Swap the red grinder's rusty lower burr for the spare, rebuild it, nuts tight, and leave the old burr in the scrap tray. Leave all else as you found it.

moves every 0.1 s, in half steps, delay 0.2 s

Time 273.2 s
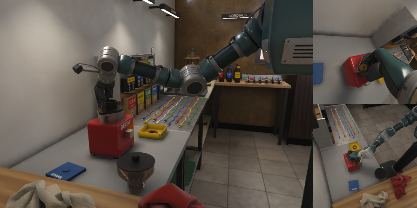C514 R445559465500600501459500591009t511531624i516564625m507545563r490543556l478542551e535530460

Rt499499500
R501494498t500498500i500501500
R501478498t500497500i500501500
R501462498499496502500t501494500i500504500m500500501r500499501l500500501
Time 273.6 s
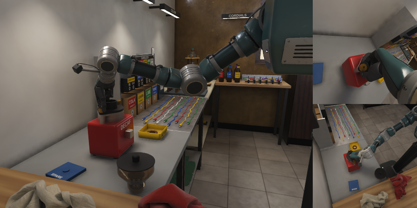C514 R445559465500600501459500591012t511530624i516567625m507545563r490543556l478542551e534530460

R501460496497486503500t502489501i499511500m500499505r500498504l501499504e501490522
R505468497494474504500t503484501i499516500m499500506l500499503
R507472498491468508500t503482500i499518500m499500506r500499506l501498505
R512474496489464509500t502481500i499518500m500500505l500500503
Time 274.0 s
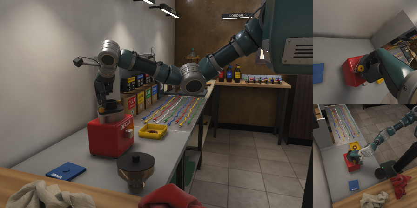C514 R445552464499600499453500588024t512521624i516574626m507545566r490542558l478541553e535529464

R515478492488464511500t502481500i500517500m500499504r500500504l500500503e532506549
R520482492486466510500t501482499i500516498m500499504l500500502e536502555
R524488491484466511500t500488498r500500502e540510545
R527492488484468511500t500494498
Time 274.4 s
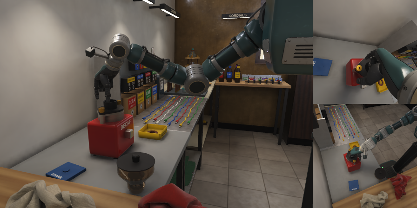C514 R447547463494599490432503573060t515497625i515599626m506544572r490541564l478540557e542530473

R531498483483470513500l501500501
R535502482480470514500r500499501
R540510482478470514500
R544516481477472513500l500499501
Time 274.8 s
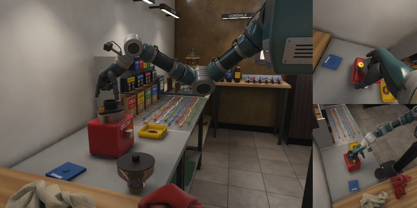C514 R453546460489596476417504555071t515488623i515605624m506544574r490541565l478540559e552536479

R548522478474474514500
R553526476474476514500
R556534472472478514500
R558538471472478514500
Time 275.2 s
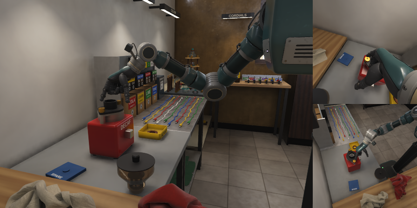C514 R462550456486589457407503537071t515488623i515605624m506544574r490540566l478539560e567543481

R560542472471480516500
R563546471470482515500
R565552469470484515500
R565554469469486517500
